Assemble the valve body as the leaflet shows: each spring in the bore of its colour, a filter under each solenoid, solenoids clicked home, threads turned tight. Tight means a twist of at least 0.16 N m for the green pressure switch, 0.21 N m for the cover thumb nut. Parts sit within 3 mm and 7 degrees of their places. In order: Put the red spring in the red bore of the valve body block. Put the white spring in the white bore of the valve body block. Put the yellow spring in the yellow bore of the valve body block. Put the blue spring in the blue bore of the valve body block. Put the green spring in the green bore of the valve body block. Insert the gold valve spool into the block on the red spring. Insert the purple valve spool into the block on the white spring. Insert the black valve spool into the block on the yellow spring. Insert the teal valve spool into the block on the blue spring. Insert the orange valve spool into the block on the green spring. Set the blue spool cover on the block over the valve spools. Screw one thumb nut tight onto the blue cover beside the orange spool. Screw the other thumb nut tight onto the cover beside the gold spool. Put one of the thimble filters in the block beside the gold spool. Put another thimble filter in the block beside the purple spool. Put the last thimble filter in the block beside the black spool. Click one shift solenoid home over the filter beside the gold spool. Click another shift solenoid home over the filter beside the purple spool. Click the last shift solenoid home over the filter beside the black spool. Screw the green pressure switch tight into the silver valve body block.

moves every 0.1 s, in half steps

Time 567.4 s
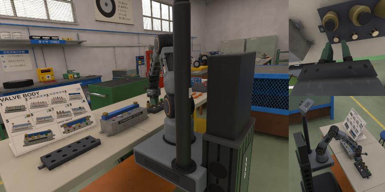C514 R515587528500600500566499575027e530487461

R500504500
R497520500
R496536502
R496540502
R497532500
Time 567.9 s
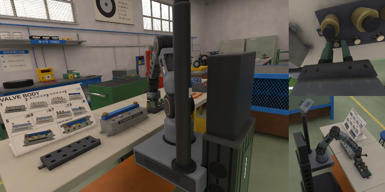C514 R514593529501600500566499575027e529489465

R500516500
R500506500
hold
hold
R500500500500500500473
hold
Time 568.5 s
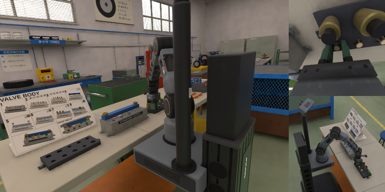C514 R514595529500600500566499575027e528490466

hold
hold
hold
hold
R500496500
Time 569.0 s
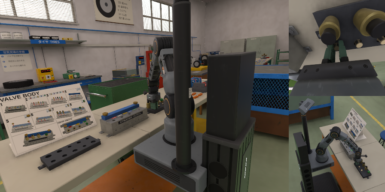C514 R514595529500600500566499575014e528490466

R500484500
R499468499
R489448488
R477436472
R459442447
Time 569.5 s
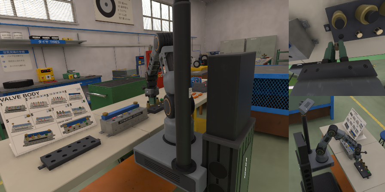C514 R510583524501600501566499575014e529486458

R442452430
R435466420499500501500
R431476415
R430484413
R430488413
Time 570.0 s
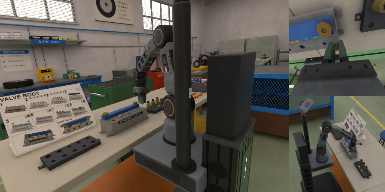C514 R492575502501600501566499575014e529480441

R429492415
R427494413
R428496412
R428496412
R428496412
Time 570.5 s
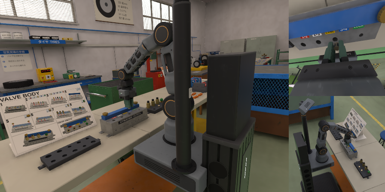C514 R473574478501600501566499575014e529479433

R428496412497500503500
R430500413
R433506419
R445520435
R464532457497500500500
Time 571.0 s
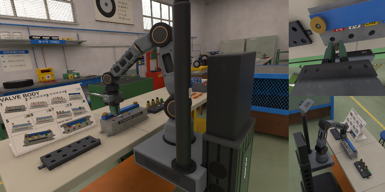C514 R456576458500600501566499575014e524480432

R480534480
R491530495
R500526500
R500520500
R500512500
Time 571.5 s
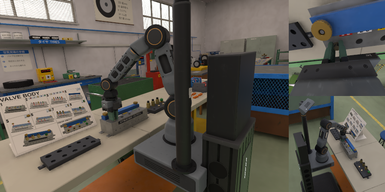C514 R455583456500600500566500575014e518481433

hold
hold
hold
R500500500500500500510
hold
hold
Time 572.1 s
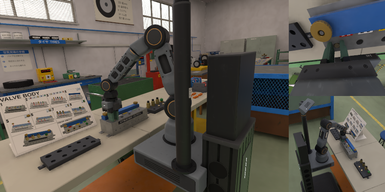C514 R455583456500600500566500575023e518481433

hold
R501492501500500500503
R503478503
R514470515
R530472538
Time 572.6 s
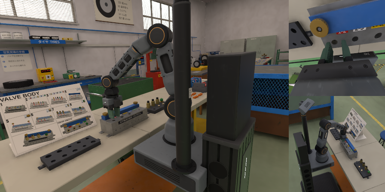C514 R457579459500600500566500575027e521481433

R549482560
R561494576
R567504581
R568508583501500499500
R569508585
